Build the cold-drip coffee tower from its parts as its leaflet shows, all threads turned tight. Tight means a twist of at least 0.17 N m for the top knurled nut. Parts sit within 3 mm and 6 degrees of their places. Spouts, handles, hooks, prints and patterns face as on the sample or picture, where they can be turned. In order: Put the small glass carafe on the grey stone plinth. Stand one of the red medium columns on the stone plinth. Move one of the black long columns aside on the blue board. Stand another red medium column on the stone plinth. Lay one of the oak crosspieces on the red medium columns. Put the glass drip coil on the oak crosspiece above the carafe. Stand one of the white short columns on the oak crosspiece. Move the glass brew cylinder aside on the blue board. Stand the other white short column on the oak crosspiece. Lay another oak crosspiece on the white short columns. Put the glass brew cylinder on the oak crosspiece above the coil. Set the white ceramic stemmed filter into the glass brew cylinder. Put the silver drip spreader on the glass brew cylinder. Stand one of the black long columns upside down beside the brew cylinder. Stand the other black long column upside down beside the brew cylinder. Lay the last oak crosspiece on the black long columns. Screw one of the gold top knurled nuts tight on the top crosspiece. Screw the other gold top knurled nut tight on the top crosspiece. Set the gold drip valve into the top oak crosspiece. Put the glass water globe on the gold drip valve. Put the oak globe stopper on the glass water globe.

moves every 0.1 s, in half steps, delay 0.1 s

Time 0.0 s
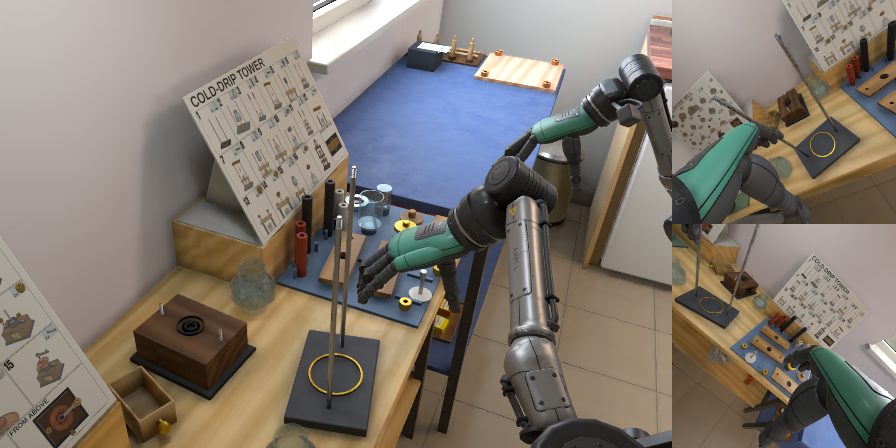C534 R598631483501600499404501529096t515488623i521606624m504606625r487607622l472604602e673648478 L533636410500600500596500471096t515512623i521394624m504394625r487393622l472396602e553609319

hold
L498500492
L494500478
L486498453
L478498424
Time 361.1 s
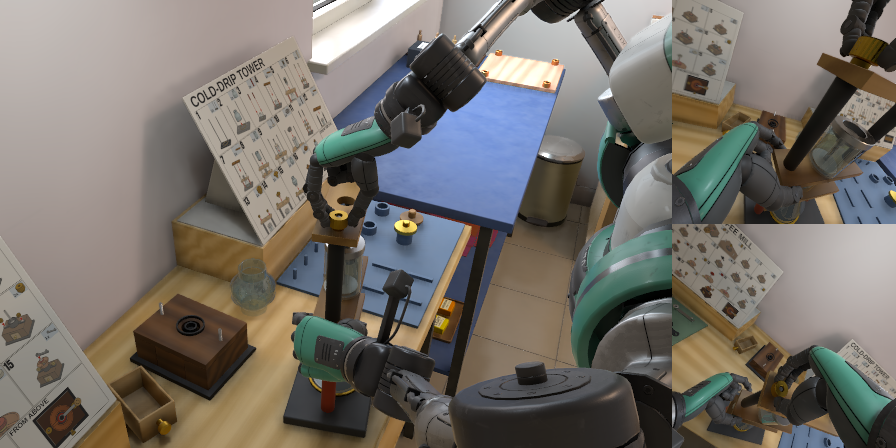C534 R509608413501600501406500534015t512531624i525561625m506561625r490543556l478541551e583546472 L507650411514553583599501483035t516489625i516423625m506455562r490457556l478458551e534575302

R500500500500514500500
R500500500499514498500t507526490m499489495
R500500500499514498500e501494483
R500500500500518500500
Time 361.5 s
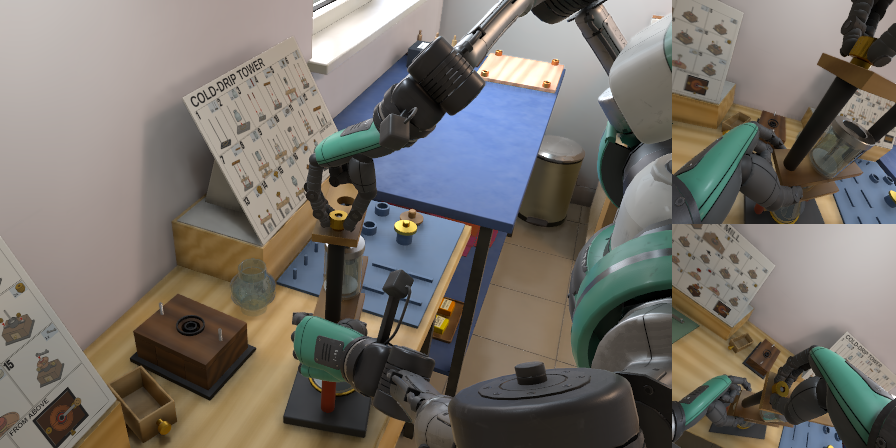C534 R508608412501600501410501543014t519532624i525560625m506561625r490543556l478541551e582545469 L507650411514553583599501483035t516489625i516423625m506455562r490457556l478458551e534575302

R501500502500518500500t506526490
R500500500500500500500 L500500500500500500500
hold
hold
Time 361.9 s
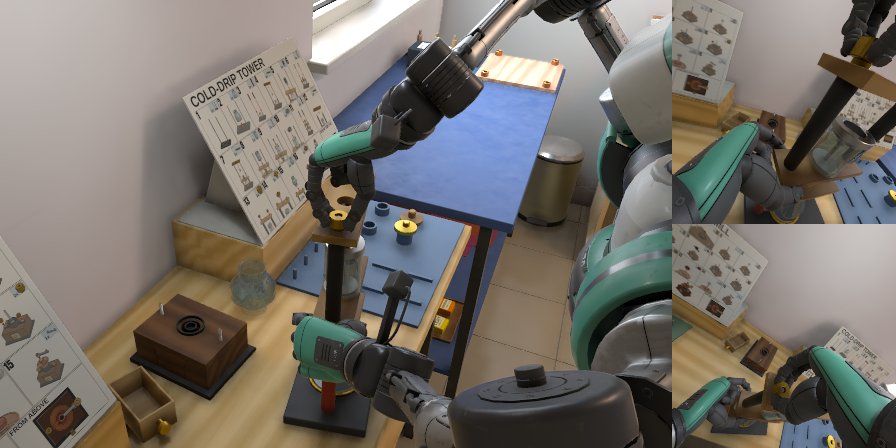C534 R508608412501600501411501546014t517531624i524559625m505562625r490543556l478541551e582544467 L507650411514553583598501483035t517489625i517423625m506455562r490457556l478458551e534575302

R501500502500500500500
hold
Rt506526489m500488494
R501500502500506500500t506528489i496484493m500487494
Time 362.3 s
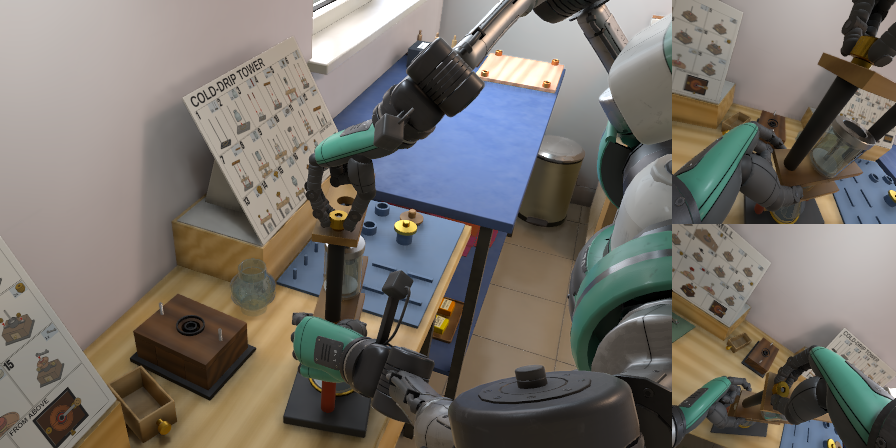C534 R508608412501600501411501546014t517532624i524560625m505562625r490543556l478541551e582545468 L507650411514553583598501483035t517489625i517423625m506455562r490457556l478458551e534575301

R502500503500514500500
R502500503502520499500
R502500503502520499500
R503500505500522500500 L501498502
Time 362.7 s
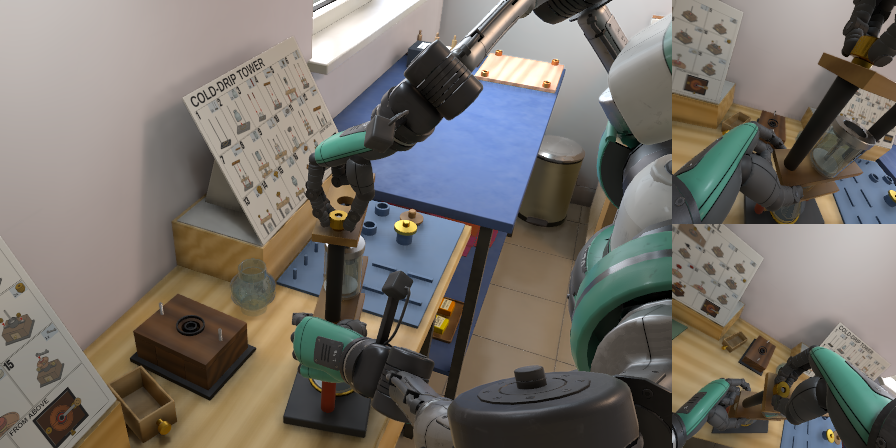C534 R508608412501600501415500553014t516531624i524559625m505562625r490543556l478541551e582544466 L507650411514553583598501483035t517489625i517423625m506455562r490457556l478458551e534575301

R503500505500526500500
R503500505500522500500
R501498502500492500500 L501500502500500500500
hold
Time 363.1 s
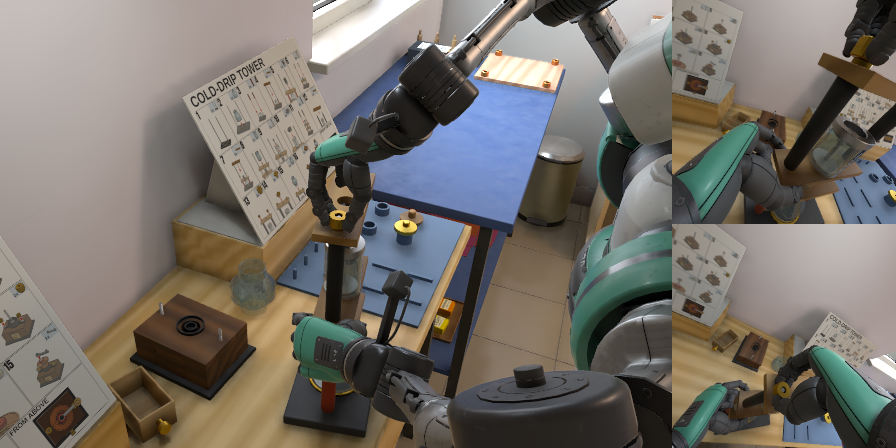C534 R508608412501600501423500564014t515532624i524559625m505562625r490543556l478541551e581544462 L507650411514553583598501483035t517489625i517423625m506455562r490457556l478458551e534575302

hold
hold
hold
R503500501500498500500t504516495i498491497m500492497
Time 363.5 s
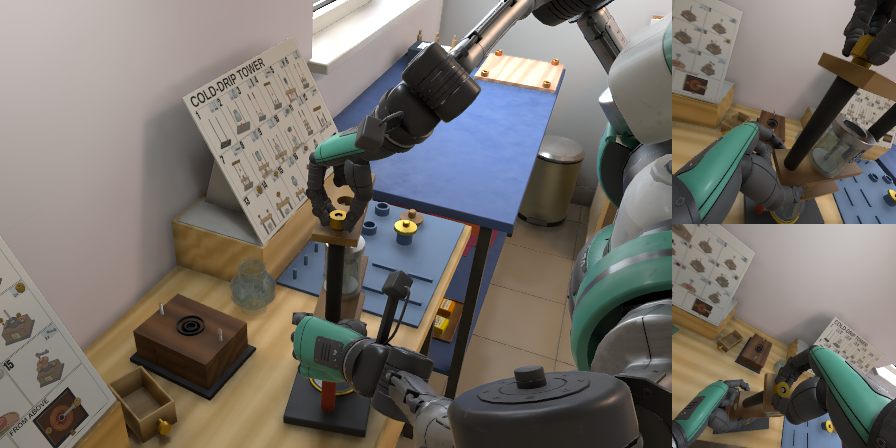C534 R508608412501600501419500558014t516532624i524560625m505562625r490543556l478541551e581545464 L507650411515553583598501482035t517489625i517423625m506455562r490457556l478458551e534575301

R501500502500494500500t500501500i500499500m500499500
R501498502500492500500t500499500i500501500m500501500
R503500501500492500500t500499500i500501500m500502500
R503500501500490500500t500499500i499502500m500502500
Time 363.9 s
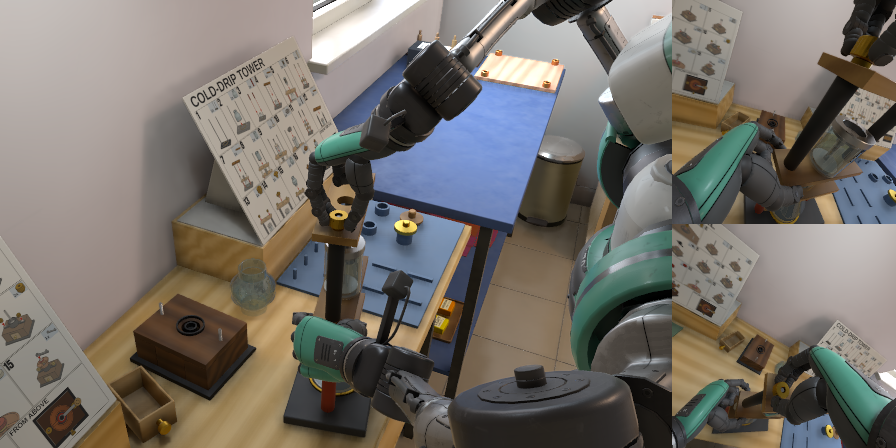C534 R508607412501600501416500554018t516530624i524562626m505563625r490543556l478541551e581545465 L507650411515553583598501482035t517489625i517423625m506455562r490457556l478458551e534575302

R500498500500488500500t500498500i499502500m500502500
R500494500t500493500i499508500m501508500r500499502l500499502
R501488502i500510499m501509500r500500504l500498505
R501476502t499495500i500507500m501505500r500499503l500499504
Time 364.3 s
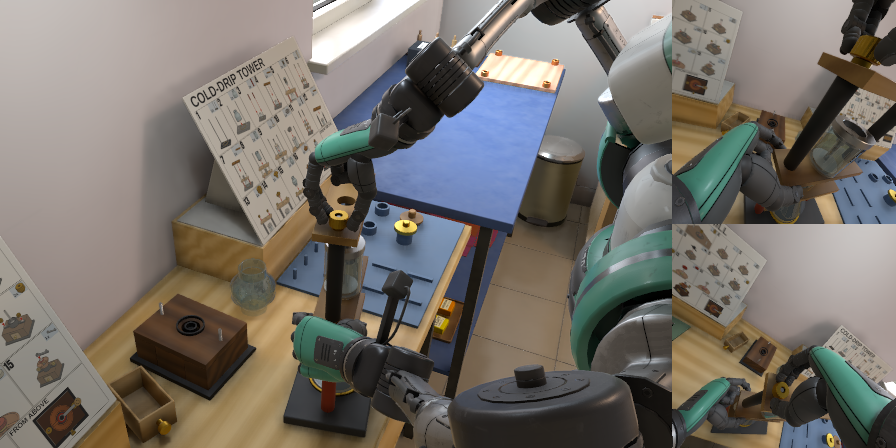C534 R508607412501600501413500549028t516525624i523567626m505569625r490542557l478541552e581545467 L507650411515553583598501482035t517489625i517423625m506455562r490457556l478458551e534575301

R500468500i500502500r500498506e511490498
R500464500m500499500l500500502e512490497
R501468502m500499500r500500503e509492499
R501480502r500500502e506496501
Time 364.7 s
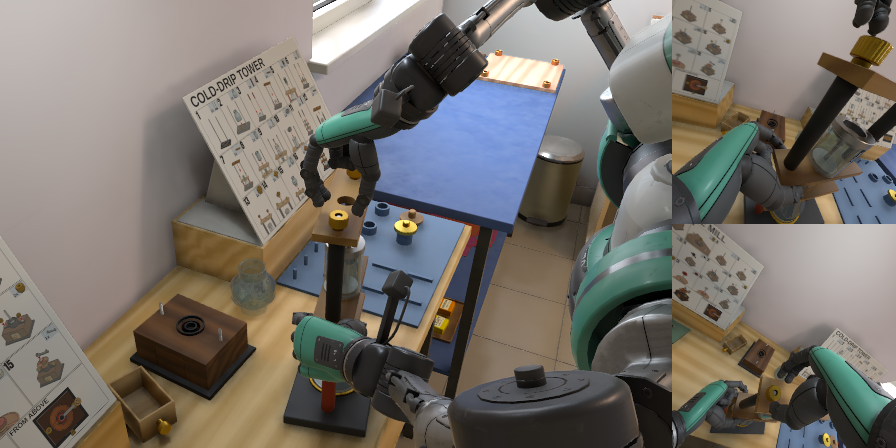C534 R508601412501600501413500549035t515522624i523572625m506572625r490540563l478540556e583543466 L507650411515553583598501482035t517489625i517423625m506455562r490457556l478458551e534575301

R500490500r500500502l501500502
R500498500
hold
Rl500500501
Rl500499501
